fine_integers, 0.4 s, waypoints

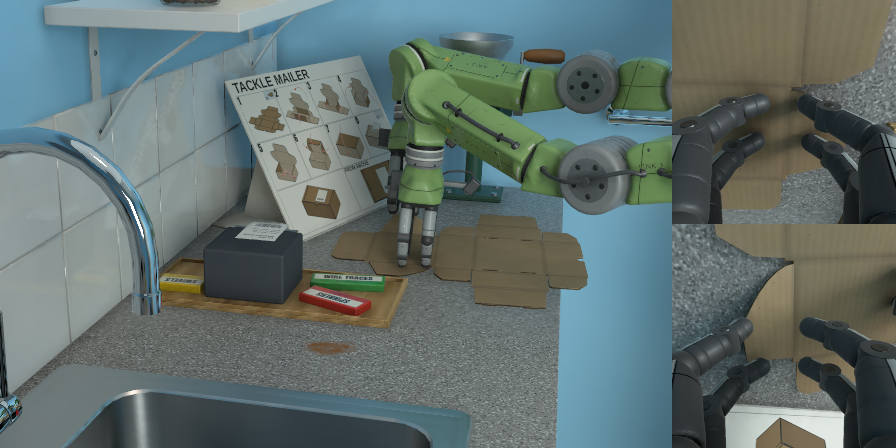R 658 -139 46, -6 28 -96, -24 93 28, 36, tips 18 -32 149, 18 20 147, -18 20 147, -18 -20 146. L 581 20 18, 5 2 -100, -25 97 0, 20, tips 18 17 146, 18 -19 146, -18 -24 148, -18 23 148. Base. Camera 119 1424 532, 38 -88 -30, -92 -40 1
65812,-13883,4624,3913,-30641,-4434,3571,1835,-3162,14896,1842,2008,14674,-1842,1951,14668,-1842,-2022,14647,58109,2023,1814,-3916,30673,142,2024,1846,1717,14626,1842,-1906,14596,-1842,-2406,14754,-1842,2330,14765,0,0,0

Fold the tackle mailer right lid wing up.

64718,-9423,6257,3756,-30134,-6038,1063,1876,-584,14125,1842,1984,14676,-1842,1979,14677,-1842,-1979,14677,57840,2407,-94,-3885,30636,131,4892,1748,3328,15096,1842,-3107,14995,-1842,-2134,14726,-1842,2050,14703,-7,16,12
